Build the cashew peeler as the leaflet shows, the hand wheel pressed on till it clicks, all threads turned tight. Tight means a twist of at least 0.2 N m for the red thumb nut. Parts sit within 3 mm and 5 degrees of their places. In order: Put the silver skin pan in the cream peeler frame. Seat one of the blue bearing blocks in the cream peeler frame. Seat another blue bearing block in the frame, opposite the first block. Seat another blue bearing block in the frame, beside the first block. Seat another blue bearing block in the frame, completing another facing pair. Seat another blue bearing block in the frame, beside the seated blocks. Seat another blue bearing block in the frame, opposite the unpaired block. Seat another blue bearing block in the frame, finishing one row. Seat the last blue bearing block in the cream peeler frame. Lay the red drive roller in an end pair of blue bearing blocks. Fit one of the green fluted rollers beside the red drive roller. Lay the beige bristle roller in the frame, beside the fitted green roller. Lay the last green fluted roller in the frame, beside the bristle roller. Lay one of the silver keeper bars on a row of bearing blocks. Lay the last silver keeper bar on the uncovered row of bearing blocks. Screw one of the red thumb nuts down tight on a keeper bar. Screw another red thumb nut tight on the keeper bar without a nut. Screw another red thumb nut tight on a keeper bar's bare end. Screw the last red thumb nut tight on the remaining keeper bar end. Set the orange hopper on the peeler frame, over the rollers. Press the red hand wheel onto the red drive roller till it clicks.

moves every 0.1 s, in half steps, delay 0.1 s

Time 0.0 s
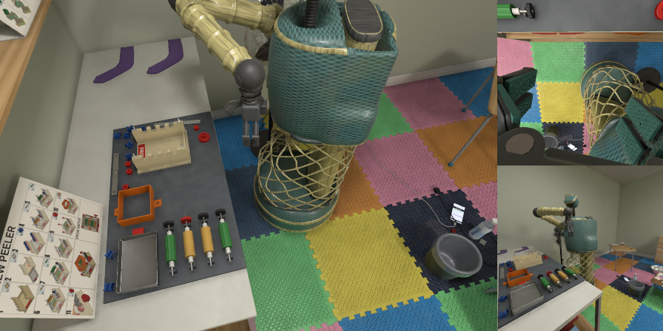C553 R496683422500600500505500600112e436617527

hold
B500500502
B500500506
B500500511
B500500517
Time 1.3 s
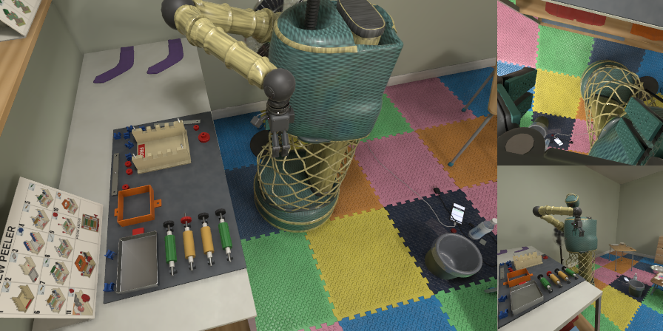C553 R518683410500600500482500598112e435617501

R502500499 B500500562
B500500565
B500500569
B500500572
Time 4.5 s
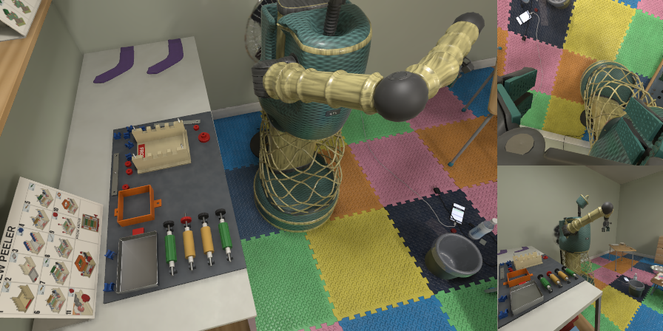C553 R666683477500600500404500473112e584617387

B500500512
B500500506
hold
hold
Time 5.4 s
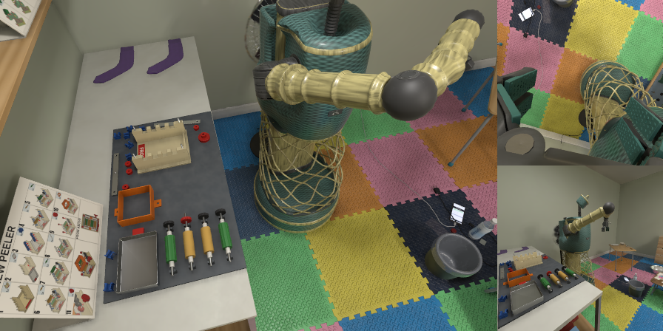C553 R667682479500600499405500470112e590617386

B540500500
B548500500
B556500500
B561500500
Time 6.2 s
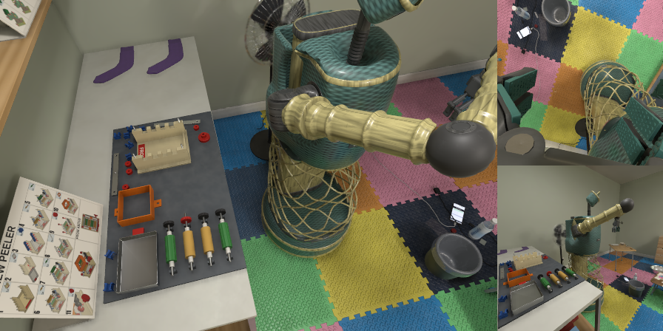C553 R682683433500600500405500470112e605617337

B559500500
B553500500
B546500500
B537500500
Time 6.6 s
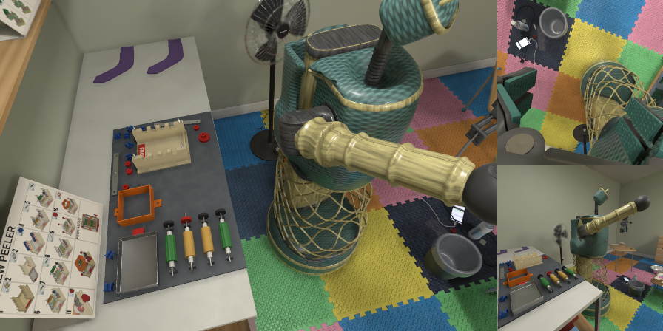C553 R689683409500600500405500470112e612617314

B527500500
B516500500
hold
B501500496
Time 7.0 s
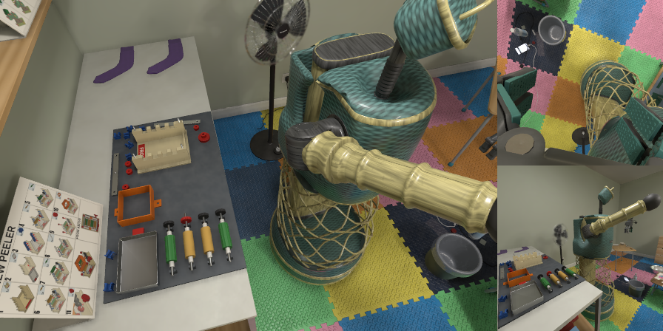C553 R692683399500600500405500470112e614617307

B501500490
B501500483
B501500477
B501500470
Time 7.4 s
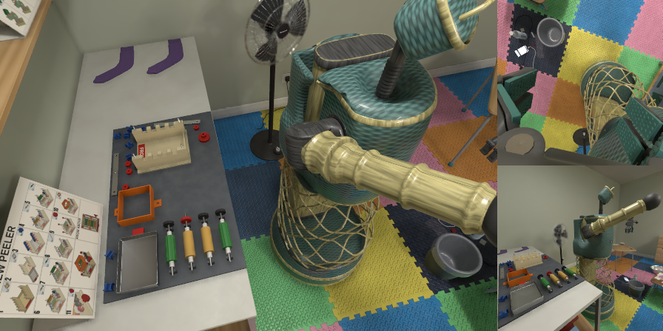C553 R691683395500600500404500473112e611617305

B502500464
R499500498 B503500459
B504500453
B505500448
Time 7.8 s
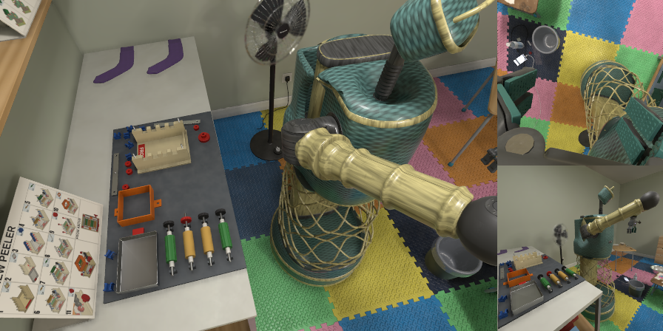C553 R687683384500600500401500483112e598617302

B505500443
R499500498 B505500438
B505500434
B506500430
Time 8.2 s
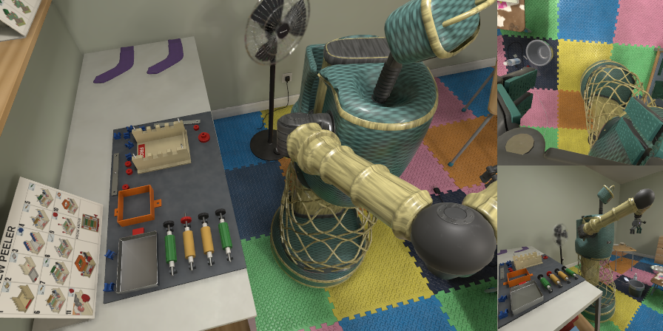C553 R678683365500600500400500500112e576617300

B506500427
B506500424
B507499421
B507499419
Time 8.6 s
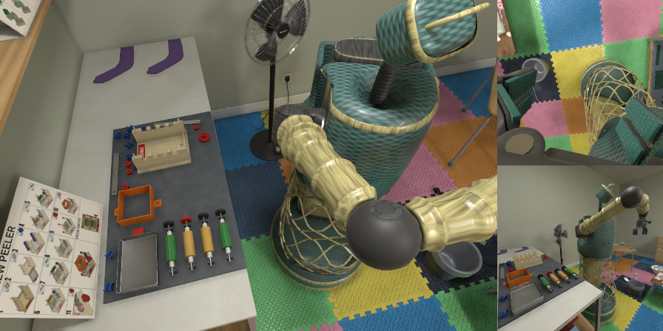C553 R662683343500600500403500523112e548617303

B507499418
B507499417
R500498500 B507499417
B507499417
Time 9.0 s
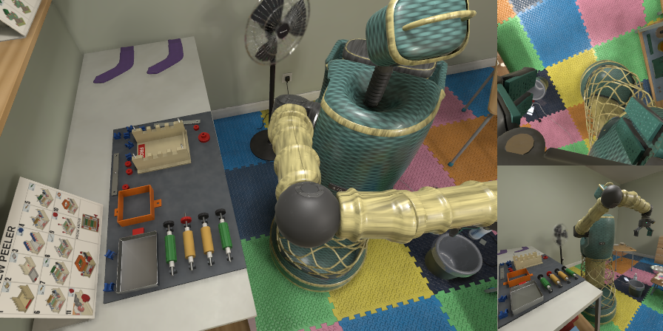C553 R638683324500600500411500546112e518617313

B507499417
B507499418
B507499419
B507500421
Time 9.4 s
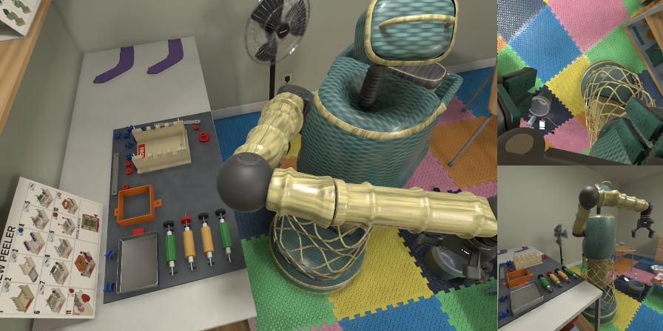C553 R610682311500600500426500567112e491617331

B506500424
B506500427
R501500502 B506500430
B506500433
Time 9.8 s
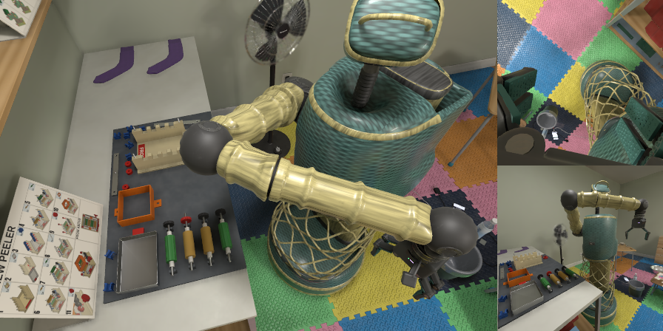C553 R582682306500600500444500583112e471617353

B505500438
B505500443
R503500500 B504500447
B504500452
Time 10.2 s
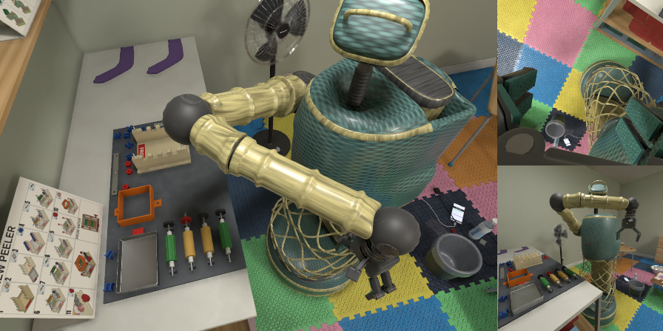C553 R559683307500600500461500592112e459617375

B504500458
B503500464
R502500499 B502500470
B502500477
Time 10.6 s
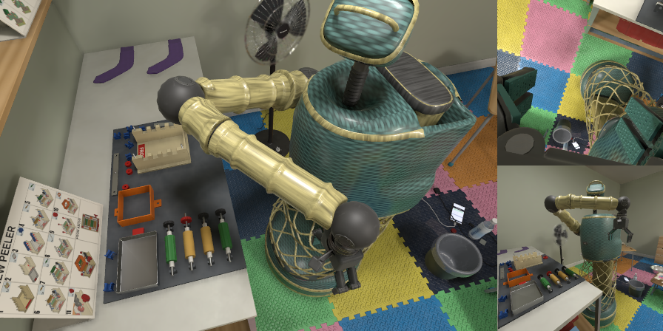C553 R543683310500600500473500596112e453617390

B502500483
R502500499 B501500489
hold
hold
